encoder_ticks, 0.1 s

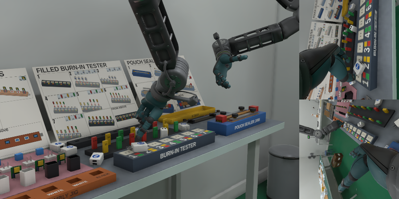R joints -53 16 -16 126 63 -88 18, -13 -20 257, -84 54 2, 38 62 -68, 96, tips 15 -12 123, 21 106 124, 4 106 125, -13 107 122. L joints -16 82 -79 114 104 48 -96, 123 382 98, 38 36 -85, -58 81 8, 27, tips 15 -17 124, 15 -76 125, 6 -43 74, -10 -40 67. Torso joints 594. Base. Camera -470 1259 391, 53 -83 -18, -84 -54 0
1449,2227,1866,3480,2760,1049,2255,96,15,-12,123,21,106,124,4,106,125,-13,107,122,1866,2978,1145,3349,3227,2589,961,27,15,-17,124,15,-76,125,6,-43,74,-10,-40,67,594,0,0,2048

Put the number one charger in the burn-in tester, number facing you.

1449,2227,1866,3480,2760,1049,2255,96,15,-12,123,21,106,124,4,106,125,-13,107,122,1847,2935,1145,3330,3240,2689,990,27,15,-17,124,15,-76,125,6,-44,73,-10,-41,66,594,0,0,2048
